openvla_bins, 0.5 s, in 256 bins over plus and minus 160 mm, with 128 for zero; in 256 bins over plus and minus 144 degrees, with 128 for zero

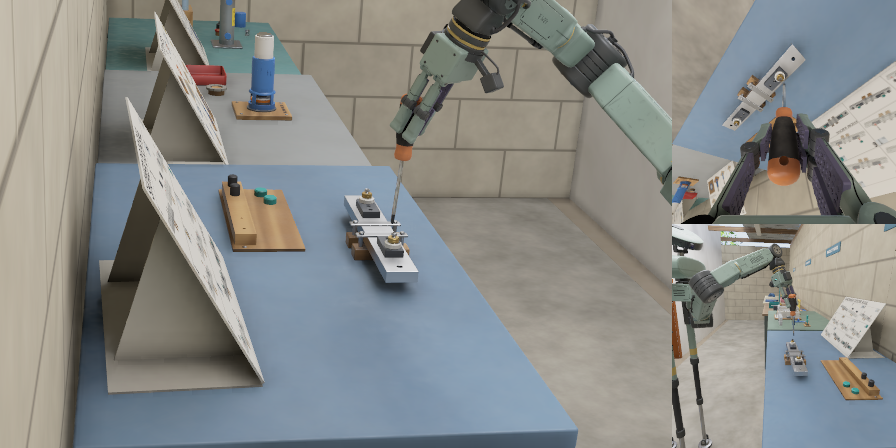R 118 -150 1669, -44 76 48, -58 16 -80, 31. Base. Camera 681, 7 -94 -35

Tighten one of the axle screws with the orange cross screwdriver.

125 135 129 131 122 123 0 128 128 128
